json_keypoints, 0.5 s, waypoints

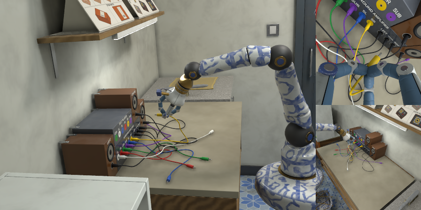R 612 79 165, 60 -9 -79, 19 -95 24, 1, tips 0 -10 133, 5 3 130, -8 6 133. Base. Camera 76 1474 687, 35 -89 -30, -93 -34 -8
{"arm": {"points": [539.6, 89.3, 260.4, 609.7, 88.6, 162.4, 613.5, 69.1, 167.5], "thumb": [0.0, -9.7, 132.7], "index": [4.8, 2.5, 130.4], "middle": [-7.9, 5.7, 133.3]}, "base": [0.0, 0.0, 0.000]}

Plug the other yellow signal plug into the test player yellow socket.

{"arm": {"points": [618.7, 115.6, 242.0, 688.7, 134.3, 145.8, 696.8, 116.6, 150.3], "thumb": [0.0, 0.1, 125.5], "index": [-5.2, -2.6, 123.0], "middle": [4.5, -2.6, 122.5]}, "base": [0.1, -0.1, 0.000]}
